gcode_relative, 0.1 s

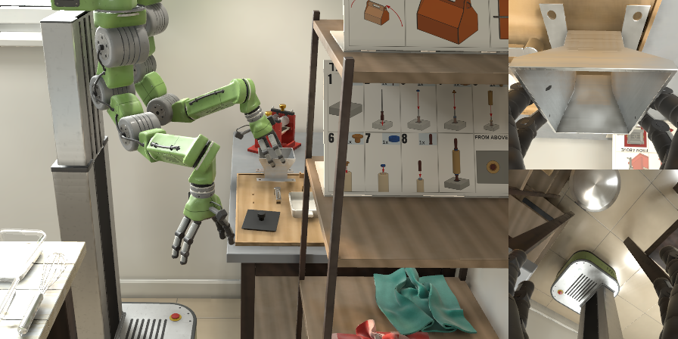R 315 -493 87, 0 0 -100, -76 -65 0, 126, tips 18 -74 147, 18 74 147, -18 74 147, -18 -74 147. L 517 65 111, 47 0 -88, -2 100 -1, 84, tips 19 51 147, 18 -49 147, -18 -55 147, -18 54 147. Base. Camera 429 -1801 869, 1 92 -40, 100 0 2

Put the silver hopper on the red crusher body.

T2 G91 G1 X-0.4 Y11.4 Z18.7 A-1.3 B-0.8 C2.3 S69.7
